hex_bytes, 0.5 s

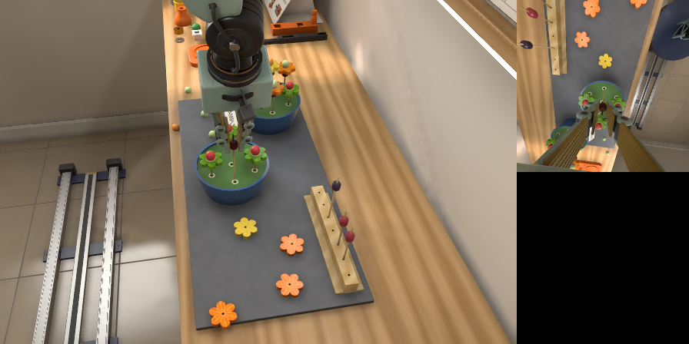R -48 639 726, -5 95 30, -99 0 -17, 17. Camera 1648, 1 71 70, 100 -1 0

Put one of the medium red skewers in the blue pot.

8087EA8727FF7F3801EA2
